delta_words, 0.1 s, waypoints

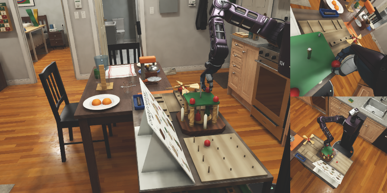R 292 453 1081, 12 97 -23, -47 26 84, 25, tips 14 21 105, 20 59 105, 5 58 105, -8 36 47, -18 35 43. Base. Camera 617, -2 40 91, 100 5 0

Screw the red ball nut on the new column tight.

R left 1 near 1 ccw 42 open 10t499495499i500504500m500504500r500498505l500498503 B500500500
